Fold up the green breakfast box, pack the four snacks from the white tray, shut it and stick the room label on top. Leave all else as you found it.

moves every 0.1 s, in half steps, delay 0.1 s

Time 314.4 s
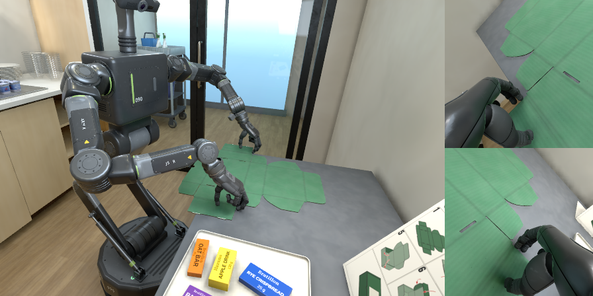C525 R510633422489599501599511492055t515511624i523581625m506582625r490540566l478539559e417586394 L538633534490599504409489541056t515489624i524419625m506417626r490459566l479461560e496558614

R503508472 L498508474i500499500 B491513496
R501508471501498503500i501502500 L498508474504498502500 B491514496
R502508470 L497506471i500498500 B491514496
R502508470501498503500 L497506471 B491515496
R504508471 L499506472 B490515496
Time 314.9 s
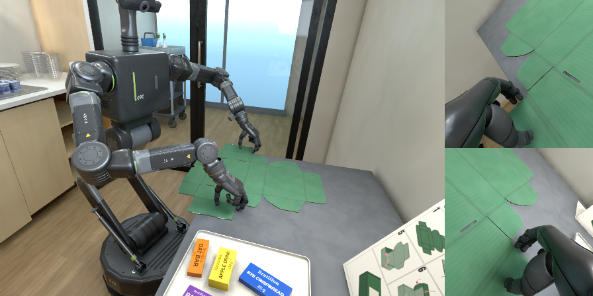C525 R510633422489599501599511492055t515511624i524582625m507582625r490540566l478539559e415585400 L538633534490599504409489541056t515489624i524418625m506417626r490459566l479461560e500561616

R504508471i500502501m499500501e504488493 L499506472503498504500 B490515496
R503508472500498504500 L499506472 B491514497
R501508471 L499506472i500499501 B491514497
R503510472501498503500i501502500 L499506475 B491513497
R502510474m500501500 L499508477502498501500 B492513496
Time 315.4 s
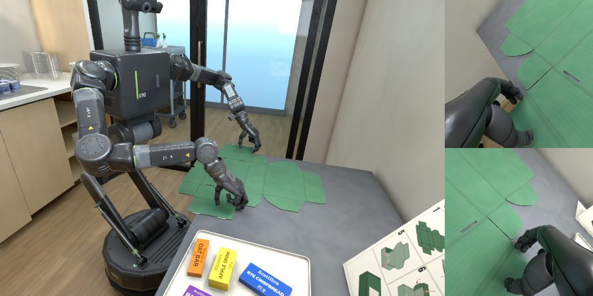C525 R510633422489599501599511492055t515511624i523581626m506582626r490540566l478539559e414582409 L538633534490599504410489541056t515489624i524418625m506417626r490459566l479461560e504566619

R501510476 L498508478 B493512497
R501510476500498504500i501502500 L499508479 B493511497
R502510479 L499508481 B493510498
R500510482 L498508483503498504500 B494509498
R501510485 L498508486 B495508498
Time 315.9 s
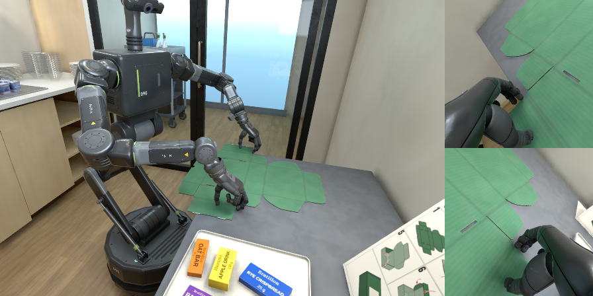C525 R510633422489599501599511492056t515511624i524582626m506582625r490540566l478539559e413581414 L538633534490599504410490541056t515489624i524418626m506417626r490459566l479461560e507569620

R500510487501498503500i501502500 L499508488 B496507498
R500510491m501500500 L498508490 B496506498
R499510493 L498508495 B497504499
R497508496 L497508496 B498503499
hold
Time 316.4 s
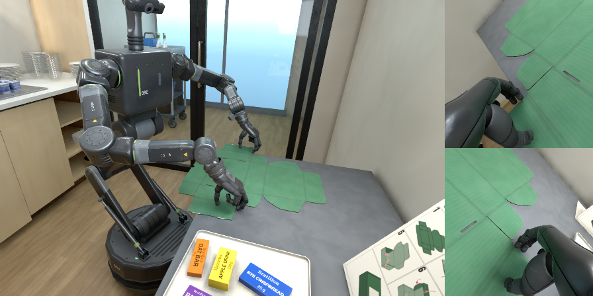C525 R509633422489599501599511492056t515511624i524582625m507582625r490540566l478539559e413581418 L538633535490599504410489541056t515489624i524417626m506417626r490459566l479461560e508571621

Li499499500
hold
Rm499501501
hold
Ri500502500
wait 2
R505488498500500500500i500501500 L505488498500500500500
